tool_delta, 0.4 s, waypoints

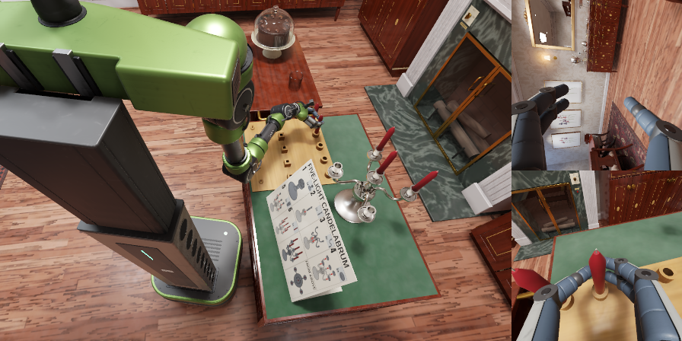R 326 923 862, 86 50 -4, -5 0 -100, 12, tips 0 -13 145, 12 14 146, -12 17 146. L -560 734 926, -12 18 98, 2 98 -18, 80, tips 0 49 146, 12 -48 147, -12 -48 147. Base. Camera 1817, 2 85 53, 100 -2 0

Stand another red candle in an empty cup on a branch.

R559525470495500503488t500516493i500487495m500486495 L500500500500500500501t500500500i500500500m500500500 B500500500
